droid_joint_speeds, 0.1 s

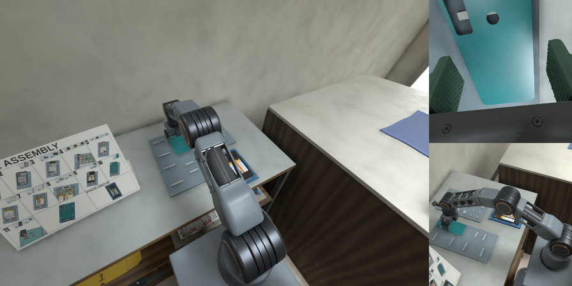R joints 2 56 65 0 53 -1, 666 -17 47, 10 0 -99, -1 -100 0, 87. Torso joints 513. Base. Head -29 47. Camera 10 128 691, 60 -33 -73, -48 -87 0

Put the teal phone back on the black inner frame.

[0.00, 0.10, -0.08, 0.00, -0.02, 0.00, 0.07, 0.000, 0.000, 0.000, 0.00, 0.00, 0.00]
